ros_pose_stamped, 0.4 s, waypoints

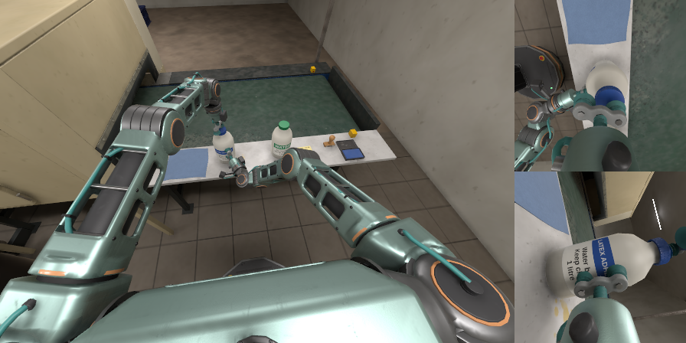R 692 62 89, 92 38 -2, 2 1 100, 0. L 724 84 222, -1 -1 -100, 94 -34 -1, 40. Camera 118 -10 761, 55 -7 -83, -13 -99 0
right_pose: {position: {x: 0.6918, y: 0.0620, z: 0.0890}, orientation: {x: 0.396, y: 0.595, z: 0.581, w: 0.389}}
right_gripper: {position: 0.0000}
left_pose: {position: {x: 0.7240, y: 0.0843, z: 0.2217}, orientation: {x: 0.818, y: 0.575, z: -0.008, w: 0.000}}
left_gripper: {position: 0.0400}

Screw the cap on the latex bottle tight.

right_pose: {position: {x: 0.6931, y: 0.0617, z: 0.0862}, orientation: {x: 0.395, y: 0.596, z: 0.581, w: 0.388}}
left_pose: {position: {x: 0.7236, y: 0.0794, z: 0.2209}, orientation: {x: 0.692, y: 0.722, z: -0.010, w: 0.001}}
